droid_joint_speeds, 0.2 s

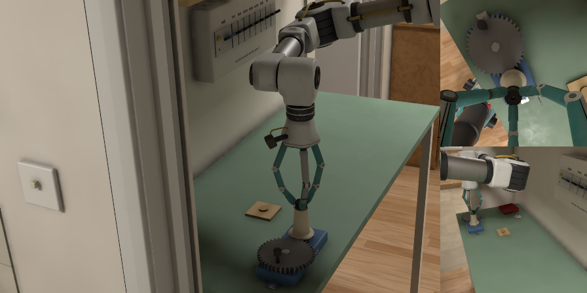R joints 76 27 -87 99 -104 89 -24, 450 0 124, 0 0 -100, 10 -100 0, 20, tips 0 -17 198, 14 8 198, -15 8 199. Torso joints 480. Base. Camera 562 1262 844, 4 -91 -42, -100 -2 -6

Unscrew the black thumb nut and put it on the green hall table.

[0.10, 0.00, -0.12, -0.01, 0.09, -0.10, -2.02, 0.97, 0.000, 0.006, -0.001, -0.014, -0.005, 0.000, 0.011, -0.009, 0.000, 0.000, 0.000, 0.000, 0.00]
